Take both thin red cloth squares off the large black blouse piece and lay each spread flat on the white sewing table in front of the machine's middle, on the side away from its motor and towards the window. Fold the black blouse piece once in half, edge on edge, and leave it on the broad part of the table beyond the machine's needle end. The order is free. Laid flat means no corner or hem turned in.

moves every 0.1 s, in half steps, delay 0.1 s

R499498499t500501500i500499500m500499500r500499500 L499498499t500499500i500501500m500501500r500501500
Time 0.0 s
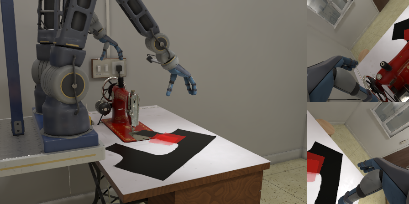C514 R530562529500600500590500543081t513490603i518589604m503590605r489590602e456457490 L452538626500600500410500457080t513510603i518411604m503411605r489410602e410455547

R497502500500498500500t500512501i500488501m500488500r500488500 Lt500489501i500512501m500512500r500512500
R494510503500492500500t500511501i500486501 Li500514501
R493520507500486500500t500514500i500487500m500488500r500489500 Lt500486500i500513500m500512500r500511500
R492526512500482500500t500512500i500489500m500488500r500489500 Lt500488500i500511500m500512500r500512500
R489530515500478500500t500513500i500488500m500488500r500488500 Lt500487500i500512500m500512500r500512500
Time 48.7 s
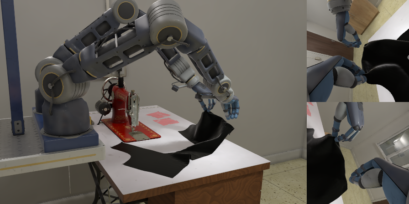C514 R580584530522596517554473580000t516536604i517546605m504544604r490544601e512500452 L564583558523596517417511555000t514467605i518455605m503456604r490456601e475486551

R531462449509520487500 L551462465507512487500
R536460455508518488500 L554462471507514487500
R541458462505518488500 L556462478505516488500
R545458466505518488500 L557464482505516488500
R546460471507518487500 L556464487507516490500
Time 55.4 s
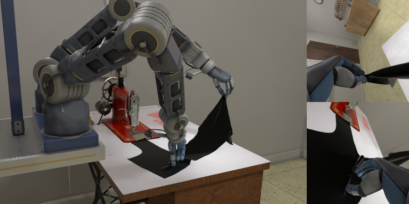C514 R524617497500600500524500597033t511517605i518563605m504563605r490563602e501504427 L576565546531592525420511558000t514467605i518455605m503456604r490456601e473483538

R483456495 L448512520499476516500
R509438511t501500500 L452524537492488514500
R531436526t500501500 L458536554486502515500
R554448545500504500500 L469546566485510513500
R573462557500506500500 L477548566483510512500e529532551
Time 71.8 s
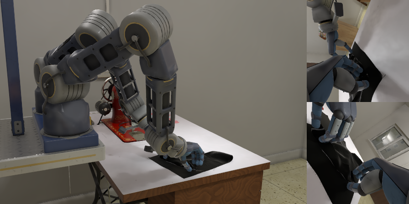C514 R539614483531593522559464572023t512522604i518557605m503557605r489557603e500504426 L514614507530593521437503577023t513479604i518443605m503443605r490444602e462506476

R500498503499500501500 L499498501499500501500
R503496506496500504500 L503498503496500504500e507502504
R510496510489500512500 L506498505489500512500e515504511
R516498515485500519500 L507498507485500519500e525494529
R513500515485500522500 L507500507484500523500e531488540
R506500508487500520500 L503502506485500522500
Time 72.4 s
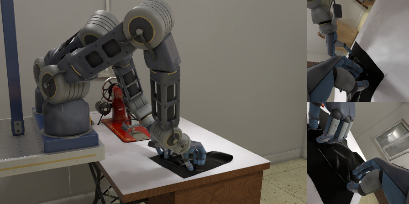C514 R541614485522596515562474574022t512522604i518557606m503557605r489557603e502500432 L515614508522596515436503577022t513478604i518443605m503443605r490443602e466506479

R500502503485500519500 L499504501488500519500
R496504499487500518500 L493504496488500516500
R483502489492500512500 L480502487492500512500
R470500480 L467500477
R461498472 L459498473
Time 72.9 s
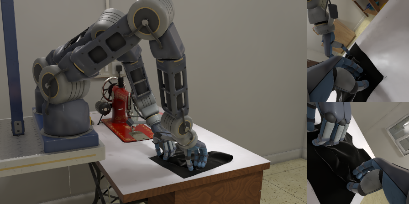C514 R540616485506600504565493576022t512522604i518557606m503557605r489557603e503495438 L514616507506600504436501577022t513478604i518443605m503443605r490443602e471504486

R459498470 L457498473
R459498470 L458494475
R459498473 L461484475
R459498473 L471458481
R459498470 L484428491
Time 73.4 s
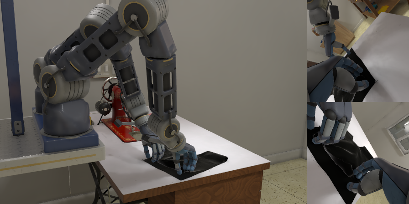C514 R530616477506600504565493576022t512522604i518557606m503557605r489557603e498494433 L503614500506600504436500577022t513478604i518443605m503443605r490443602e463500481

R466482474 L492406503
R474458484 L493398513
R489444500499496501500 L494394519
R506444520499488501500 L495392520
R523458543497478503500 L495392523
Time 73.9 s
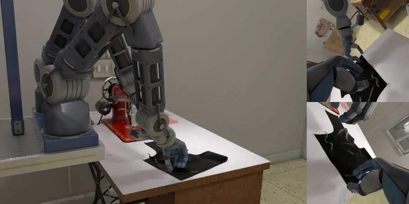C514 R522608472506600504564493577022t512522604i518556606m503557605r489557603e489486430 L501591501506600504436501577022t513478604i518443605m503443605r490443602e448477493

R535474560497470503500 L494392521
R541486565497468503500 L491400527
R542490561497470503500 L489412536
R538490559497472503500 L483422547500496500500
R532488557497472503500 L475434562499486501500
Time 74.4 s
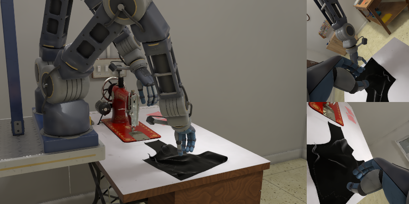C514 R532602487502600502543497590022t512522604i518556606m503557605r489557603e491486434 L499564508506600504436501577022t513478604i518443605m503443605r490443602e427458519

R527490550497474503500 L467446573497476503500
R520492537496482502500 L465456585497472503500e419500626
R514496524499488501500 L463462593497472503500e417508587
R506496511 L461466598499472501500e418508547
L460468596499472501500e423508524
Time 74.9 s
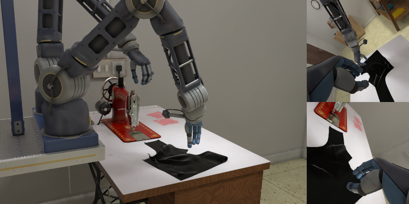C514 R539600498500600500524500597022t512522604i518556606m503557605r489557603e499483454 L491550529504600502422501562022t513478604i518443605m503443605r490443602e406456551

L460470596499474504500e430510508
L461470595499474504500e439512498
L464470589497474503500e449510493
R499498499 L466474578497478503500
L475482556499484501500
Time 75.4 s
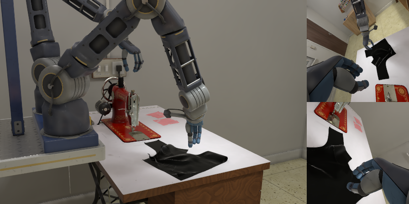C514 R539600499500600500523500597022t512522604i518556606m503557605r489557603e500483454 L481541554501600500409501541022t513478604i518443605m503443605r490443602e387458554

L484488535501490501500
L494494516
L497498503
hold
hold
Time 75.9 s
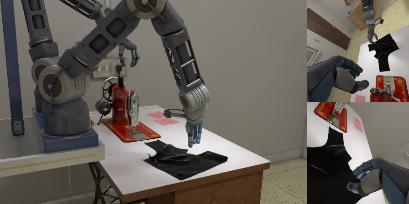C514 R539600499500600500523500597022t512522604i518556606m503557605r489557603e500483454 L478539563500600500406500533022t513478604i518443605m503443605r490443602e384459553

R497502506499496499500
R496508516500490500500
R494516530500482500500
R490522543500474500500
R488526551501468499500 L497498500
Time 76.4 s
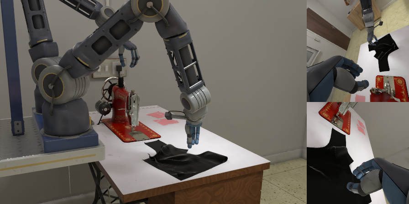C514 R538603503500600500514500599022t512522604i518556606m503557605r489557603e502485457 L478539563500600500406500533022t513478604i518443605m503443605r490443602e384459553

R488530554501468499500
R488532549500474500500
R486532539500482500500
R481534532e524532503 L499498499
R474534531e521532492
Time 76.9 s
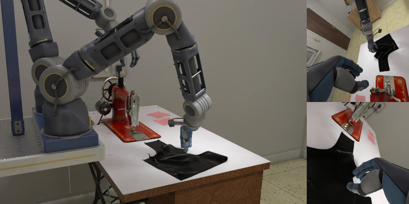C514 R536612516500600500490500600022t512522604i518556606m503557605r489557603e510493466 L478539563500600500406500533022t513478604i518443605m503443605r490443602e384459553

R464522533e514522494
R459506536e506510497
R456498538e503508494
R456498538e505512491
R456498538e508516488
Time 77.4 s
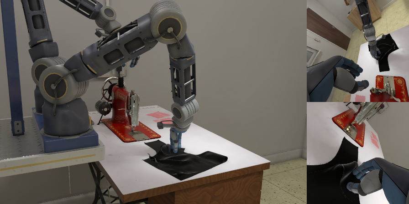C514 R526616526500600500491500600022t512522604i518556606m503557605r489557603e514498464 L478539563500600500406500533022t513478604i518443605m503443605r490443602e384459553

R458498540e512524484
R456498538e513532480
R456498538e516538477
R458498537e518546478
R458498540e519550482
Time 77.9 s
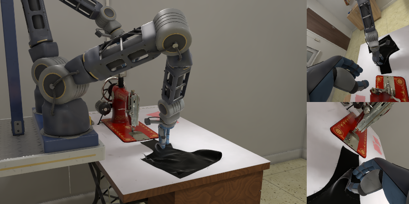C514 R514616537500600500490500600022t512522604i518556606m503557605r489557603e517506460 L478539563500600500406500533022t513478604i518443605m503443605r490443602e384459553

R456498538e519554488
R458498537e517550497
R462492533e513538504
R466482525e507516507
R483458501e487462499
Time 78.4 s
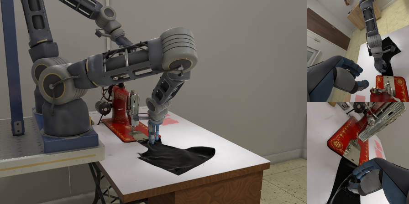C514 R504615546500600500491500600022t512522604i518556606m503557605r489557603e521518457 L478539563500600500406500533022t513478604i518443605m503443605r490443602e384459553

R502438472e461406492
R518440443e440380491
R525456425e431376504
R530470421e430388523
R528476425e439412528
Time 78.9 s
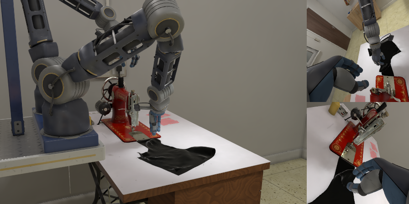C514 R507602534500600500490500600022t512522604i518556606m503557605r489557603e510496457 L478539563500600500406500533022t513478604i518443605m503443605r490443602e384459553

R523482445e458446519
R511490464e476472511
R504496484e492488506
R500498494e497496503
hold
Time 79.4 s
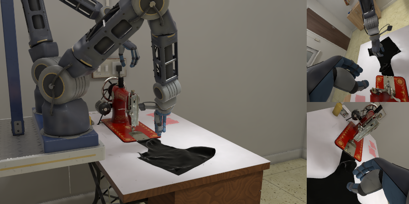C514 R511599524500600501491499600022t512522604i518556606m503557605r489557603e501482460 L478539563500600500406500533022t513478604i518443605m503443605r490443602e384459553

hold
R504504493t500495500i500506500m500506500r500506500
R512512484t500494500i500507500r500507500
R526526472500502500500m500505500
R535536462500504500500e525534476
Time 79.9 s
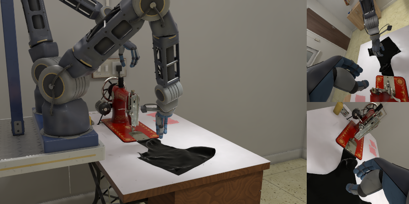C514 R513601521500600501491499600032t512517604i518562606m503562605r489562603e501483460 L478539563500600500406500533022t513478604i518443605m503443605r490443602e384459553

R535538459500504500500e524536474
R531534463499504499500
R523530475499504499500
R512524487
R507522493
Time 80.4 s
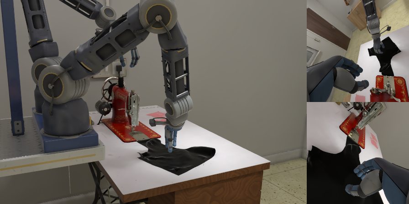C514 R521611513500600500494500600035t512516604i518563606m503563605r489564603e507492455 L478539563500600500406500533022t513478604i518443605m503443605r490443602e384459553

R501522496
R499520499
R497516500
R499508501
R500502500
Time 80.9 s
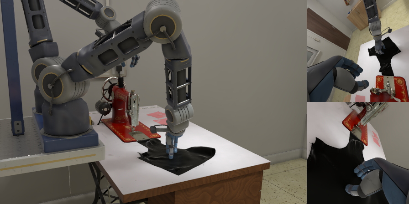C514 R522616512500600500494500600035t512516604i518563606m503563605r489564603e510498452 L478539563500600500406500533022t513478604i518443605m503443605r490443602e384459553

R507500495500504500500
R514500491500508500500
R522500488500512500500t500499500m500501500
R526500486500514500500
R528500485500514500500
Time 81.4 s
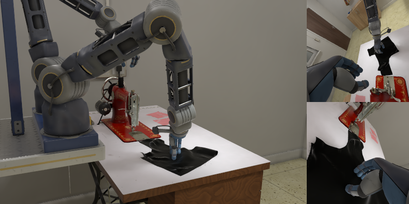C514 R526617511500600500501500600035t512516604i518563605m503563605r489564603e510498451 L478539563500600500406500533022t513478604i518443605m503443605r490443602e384459553

R528500485500516500500
R529498486500516500500
R528498488500514500500
R525492488500512500500
R519482491500510500500e491490495
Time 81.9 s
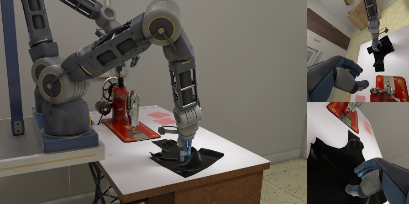C514 R533616507499600500514500599035t512516604i518563606m503563605r489564603e510499449 L478539563500600500406500533022t513478604i518443605m503443605r490443602e384459553

R511460502e482466516
R503442517499498499500
R500438538499488499500
R501444552500484500500
R503458547500486500500
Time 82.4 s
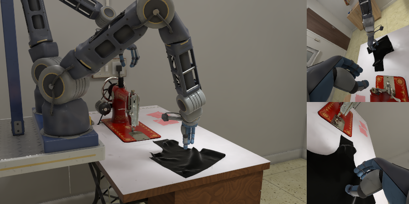C514 R536604512500600500512500599036t512515604i518563606m503564605r489564603e505489457 L478539563500600500406500533022t513478604i518443605m503443605r490443602e384459553

R501474531500490500500
R501486514
hold
hold
hold
R495510506500498500500t500505500i500494500m500495500r500494500
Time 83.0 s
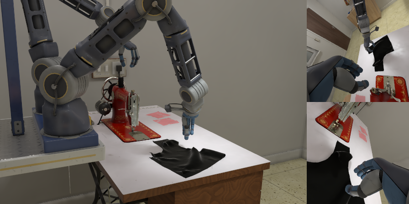C514 R537599518500600500506500600036t512515604i518563606m503564605r489564603e503484467 L478539563500600500406500533022t513478604i518443605m503443605r490443602e384459553

R489524512500494500500
R484540520500490500500i500494500m500495500r500494500
R483550528500488500500t500501500i500498500m500499500
R484552529t501509498i500494498m500497499e538552491
R485546525t500502500i500499500m500498500e533550485
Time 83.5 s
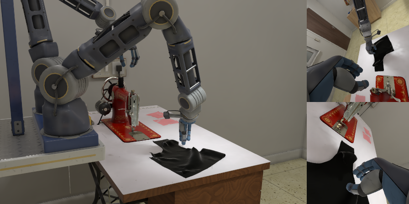C514 R534608522500600500499500600025t512520604i518557606m503558605r489557603e509491468 L478539563500600500406500533022t513478604i518443605m503443605r490443602e384459553

R483532525501500499500t501508498i500495499m500497499
R474518531t500497501i500502501m500501501
R469506534t500498501m500500501
R465500538
R465498538i500502500
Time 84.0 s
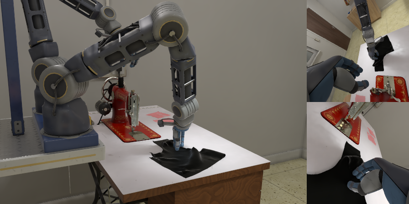C514 R528616530500600500498500600020t513523604i518555605m503557605r489557603e515500464 L478539563500600500406500533022t513478604i518443605m503443605r490443602e384459553

R465500538i500501500
R465498538
R463498537m500500499
R463498537e515542492
R465498538e516538501
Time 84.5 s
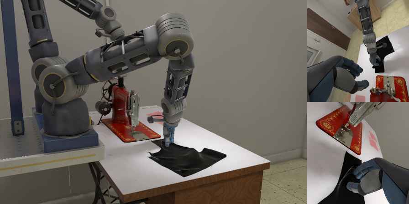C514 R519616541500600500498500600022t513522605i518557605m503556606r489557603e519510459 L478539563500600500406500533022t513478604i518443605m503443605r490443602e384459553

R465498538e516540504
R466496537e514540505
R473484529
R482470519
R503450497
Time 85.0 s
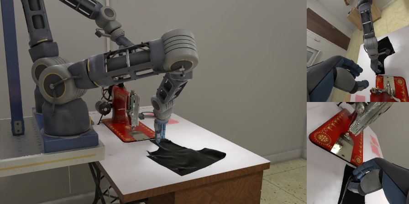C514 R511615550500600500498500600022t513522605i518557605m503556605r489557603e522518460 L478539563500600500406500533022t513478604i518443605m503443605r490443602e384459553

R525438476
R548448451500506500500
R564466437500512500500e430376555
R574472429500512500500e434400562
R575472428500510500500
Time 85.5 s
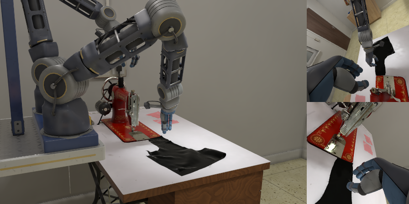C514 R519603542500600500502500600022t513522605i518557605m503556605r489557603e510492468 L478539563500600500406500533022t513478604i518443605m503443605r490443602e384459553

R567478428500510500500
R560480438500510500500
R543486453
R526492472500504500500
R512496487
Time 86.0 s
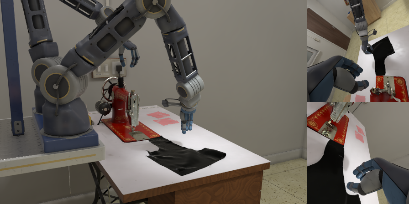C514 R537597525500600500511500599022t513522605i518557605m503556605r489557603e502482472 L478539563500600500406500533022t513478604i518443605m503443605r490443602e384459553

hold
hold
hold
R502504491499504499500
R512510481500510500500
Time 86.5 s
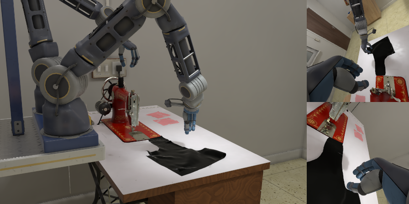C514 R538597524500600501512499599022t513522605i518557605m503556605r489557603e502482472 L478539563500600500406500533022t513478604i518443605m503443605r490443602e384459553

R526520466500520500500
R539528452500528500500e520528455
R546534442500532500500e522536444
R549538439500534500500e522540441
R540540447500528500500e521542445
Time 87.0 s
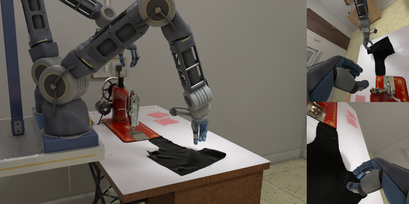C514 R548604512500600500534500594022t513522605i518557605m503556605r489557603e506488463 L478539563500600500406500533022t513478604i518443605m503443605r490443602e384459553

R530538459499518499500
R515536475
R507532487501502499500
R501526496
R500520497
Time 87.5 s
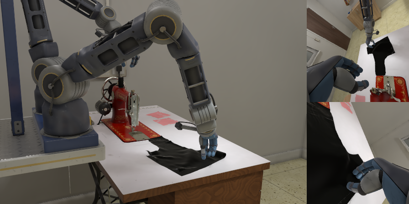C514 R553615504500600500545500589022t513522605i518557605m503556605r489557603e511498452 L478539563500600500406500533022t513478604i518443605m503443605r490443602e384459553

R499510499
R500502497500502500500
R504500493500504500500
R509500487500506500500t499499500
R513500482500508500500
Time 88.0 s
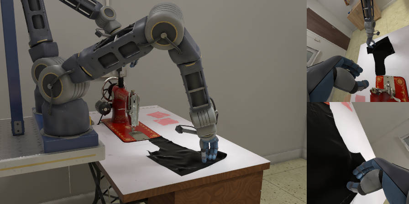C514 R554616503500600500547500588021t513523605i518557605m503556605r489557603e512502449 L478539563500600500406500533022t513478604i518443605m503443605r490443602e384459553

R515500478500510500500
R516500477500510500500
R515496478500508500500
R511476485500506500500
R505454491
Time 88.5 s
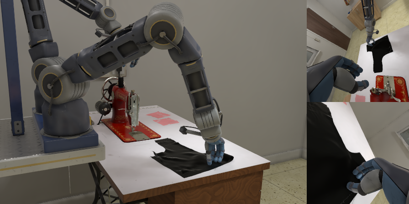C514 R558616498500600500554500584022t513522604i518557605m503556605r489557603e511501449 L478539563500600500406500533022t513478604i518443605m503443605r490443602e384459553

R502434489
R505422477
R511416459
R518416443e460448520
R519422438e465460508
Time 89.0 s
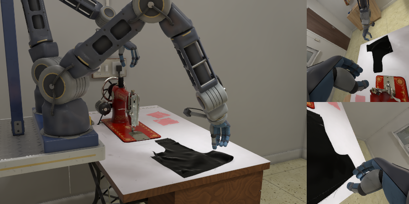C514 R561597491500600501554500584022t512522605i518557605m503556605r489557603e504486458 L478539563500600500406500533022t513478604i518443605m503443605r490443602e384459553

R515430443e470468505
R511448459e480480504
R507466474
R502484489
hold
